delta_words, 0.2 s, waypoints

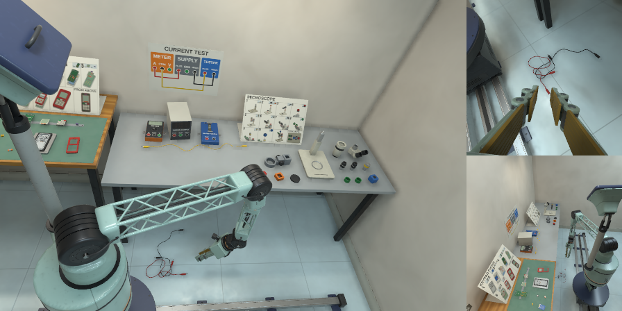R 94 1654 827, -53 84 7, 50 25 83, 30. Base. Camera 1940, 12 69 72, 98 -17 0

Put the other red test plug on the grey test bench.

R left 38 down 78 near 4 tipaway 9 ccw 24 tipright 1 B500500500
